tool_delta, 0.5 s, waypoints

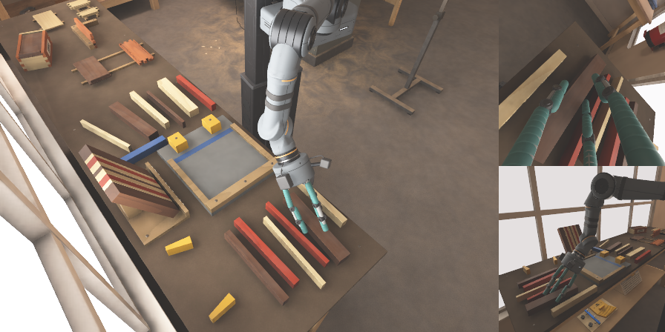R 185 824 452, 40 71 -58, 40 -71 -58, 58. Base. Camera 863, 0 78 62, 100 0 0

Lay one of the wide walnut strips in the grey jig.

R500499500500500500486 B500500500
